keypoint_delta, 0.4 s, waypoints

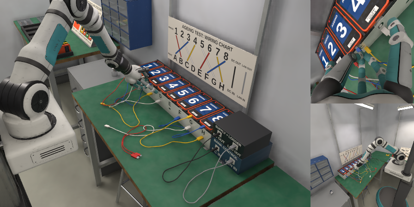R -56 757 1284, 57 75 33, -76 64 -14, 0, tips 0 -3 147, 90 -29 145, 7 7 146, -6 7 147, -91 -30 145. Base. Camera 861, -1 57 82, 100 1 0

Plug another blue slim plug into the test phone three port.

R501499500500500500500500499t500506497i497501501m496498498r505496497l502501501 B500501500
